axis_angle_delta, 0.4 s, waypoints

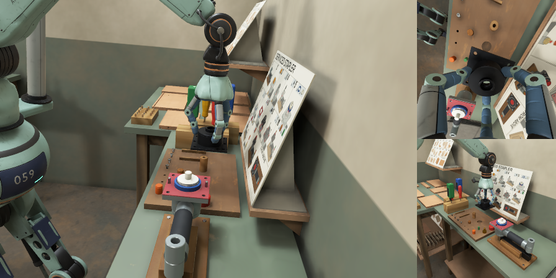R 521 164 183, -1 0 -100, 99 10 -1, 60, tips 0 -38 146, 33 19 146, -33 19 146. Base. Camera 747 -571 466, -28 89 -37, 94 33 8

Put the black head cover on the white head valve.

position: 1.5 -16.1 2.5; rotation: -0.38 0.92 0.10 0.7; gripper: 4.5; thumb: 0.0 1.6 -0.5; index: -1.8 -1.1 -0.7; middle: 1.9 -1.2 -0.7
base: 0.0 0.0 0.0
